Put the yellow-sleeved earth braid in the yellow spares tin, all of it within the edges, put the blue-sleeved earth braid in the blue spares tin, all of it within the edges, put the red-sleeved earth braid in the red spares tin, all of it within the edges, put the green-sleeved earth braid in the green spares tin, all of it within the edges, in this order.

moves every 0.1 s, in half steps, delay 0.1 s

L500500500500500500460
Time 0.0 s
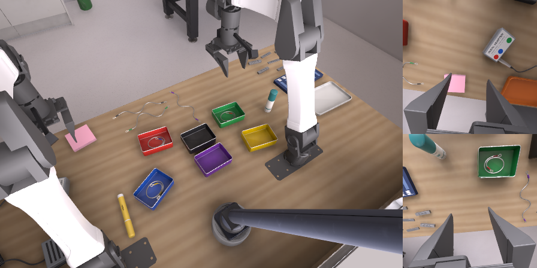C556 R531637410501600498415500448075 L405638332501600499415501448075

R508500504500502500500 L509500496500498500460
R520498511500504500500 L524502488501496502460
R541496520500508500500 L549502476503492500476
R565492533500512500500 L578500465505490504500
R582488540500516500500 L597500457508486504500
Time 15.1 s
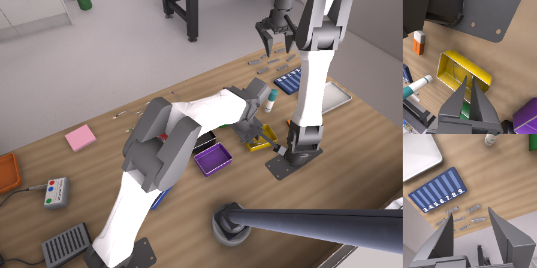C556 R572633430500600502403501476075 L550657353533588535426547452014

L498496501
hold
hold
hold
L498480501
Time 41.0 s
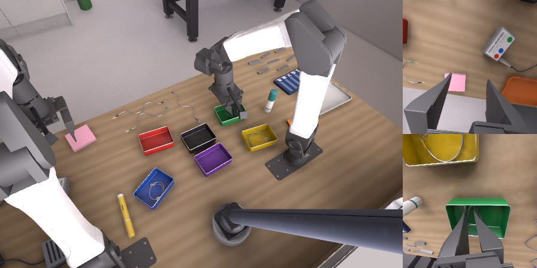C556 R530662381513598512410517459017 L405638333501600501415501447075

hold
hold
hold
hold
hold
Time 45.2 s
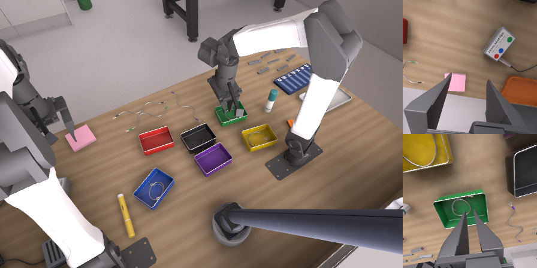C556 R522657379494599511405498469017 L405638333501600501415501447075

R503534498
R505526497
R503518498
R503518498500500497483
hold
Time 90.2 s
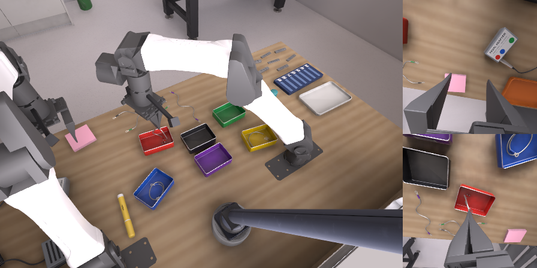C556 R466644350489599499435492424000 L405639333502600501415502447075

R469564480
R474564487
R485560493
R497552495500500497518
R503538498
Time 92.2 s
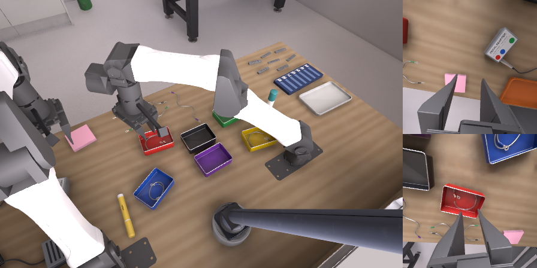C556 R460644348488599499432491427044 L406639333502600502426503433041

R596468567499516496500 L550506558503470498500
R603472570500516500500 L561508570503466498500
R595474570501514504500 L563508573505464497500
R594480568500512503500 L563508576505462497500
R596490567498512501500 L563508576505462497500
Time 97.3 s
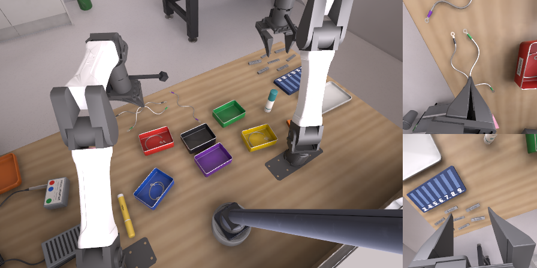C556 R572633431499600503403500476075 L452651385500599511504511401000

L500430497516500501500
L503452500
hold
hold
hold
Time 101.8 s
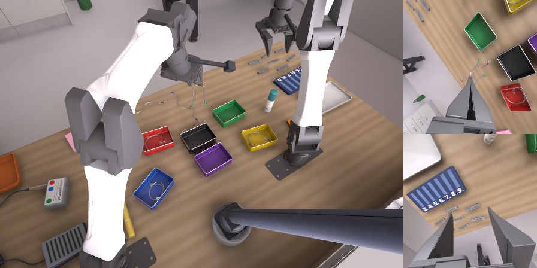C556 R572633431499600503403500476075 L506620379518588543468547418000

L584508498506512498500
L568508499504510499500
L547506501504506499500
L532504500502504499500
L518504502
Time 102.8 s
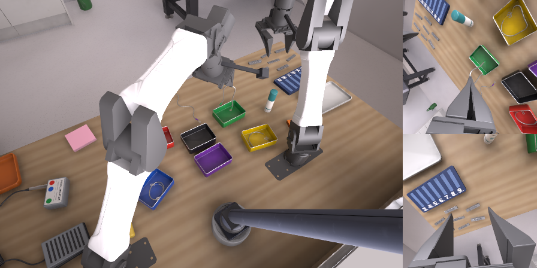C556 R572633431499600503403500476075 L526620378526585546461553425000

hold
hold
hold
hold
hold
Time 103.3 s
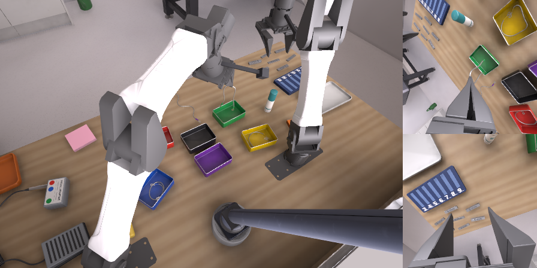C556 R572633431499600503403500476075 L526620378526585546461553425000

hold
hold
hold
hold
hold
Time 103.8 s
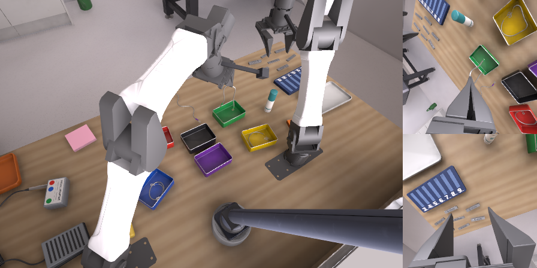C556 R572633431499600503403500476075 L526620378526585546461553425000

hold
hold
L502522503497500502500
L502536503495500503500
L502554503491500504500
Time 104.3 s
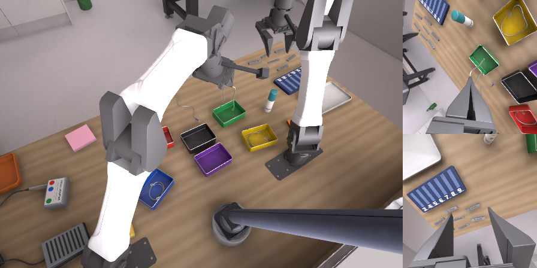C556 R572633431499600503403500476075 L526620378526585546461553425000

L502570503487500506500
L509582506489500505500
L509584509491500504500
L512578511494500502500
L520572515
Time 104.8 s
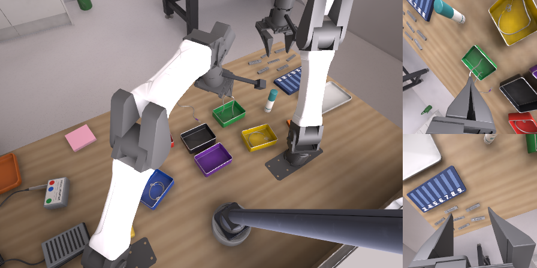C556 R572633431499600503403500476075 L527634379523589540459546422000

L526572516
L529574517
L528576515
L522576514
L515562511
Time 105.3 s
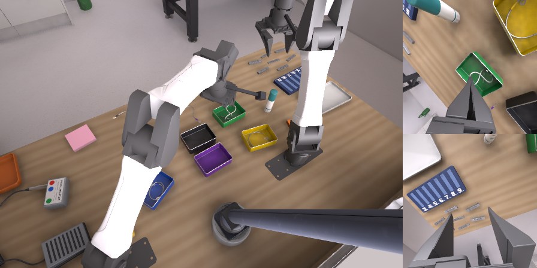C556 R572633431499600503403500476075 L532649383523589539459546421000

L509546506500500500514
L504532502
hold
L502522496
hold
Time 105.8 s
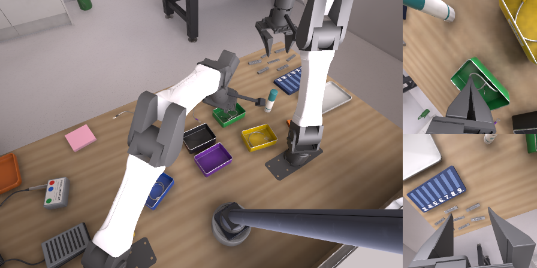C556 R572633431499600503403500476075 L534655385524589540459546422000

hold
hold
hold
hold
hold
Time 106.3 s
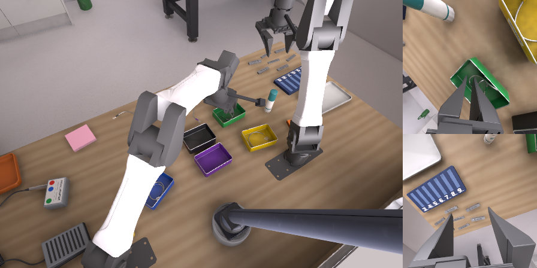C556 R572633431499600503403500476075 L534656384524589540459546422014

hold
hold
hold
hold
hold
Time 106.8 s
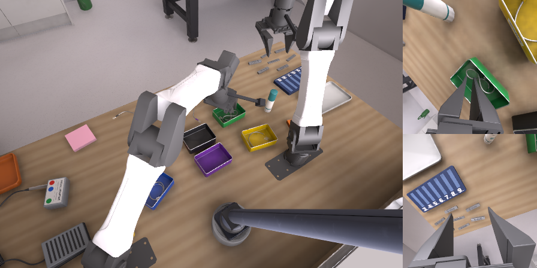C556 R572633431499600503403500476075 L534656384524589540459546422014

L500506497
L500488497
L500456497
L496428498500500500540
L478420489500500500540
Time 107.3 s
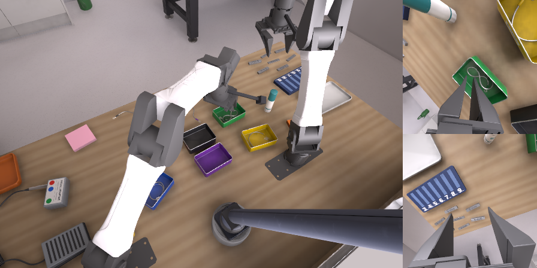C556 R572633431499600503403500476075 L533649384523589540459546421014

L454424476500500503540
L434426468501500502531
L427424468
L438432475
L460450484
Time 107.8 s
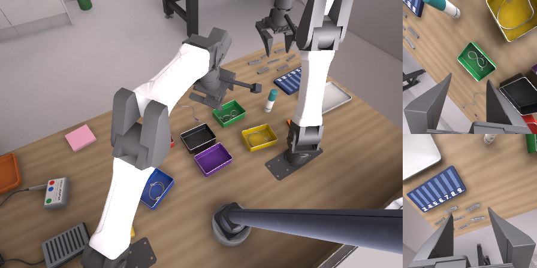C556 R572633431499600503403500476075 L522635379522590539458545421075

L479472490
hold
hold
hold
hold
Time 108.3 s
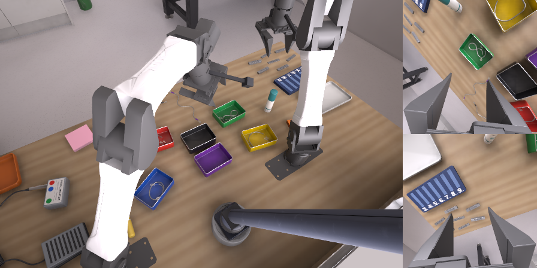C556 R572633431499600503403500476075 L517630378522589541459546422075

hold
hold
hold
hold
hold
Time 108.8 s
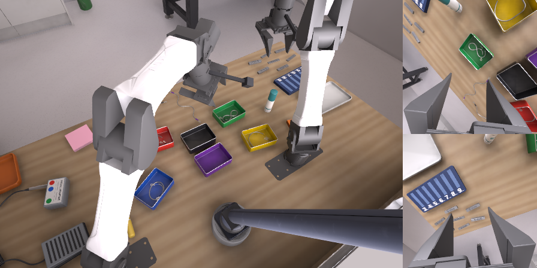C556 R572633431499600503403500476075 L517630378522589541459546422075

hold
hold
hold
hold
hold
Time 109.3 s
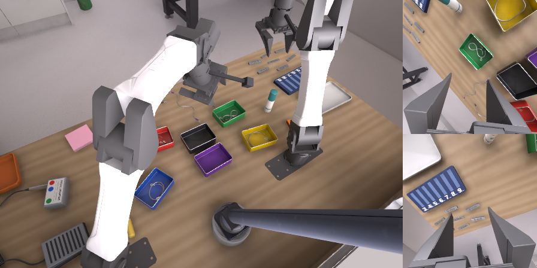C556 R572633431499600503403500476075 L517630378522589541459546422075

done
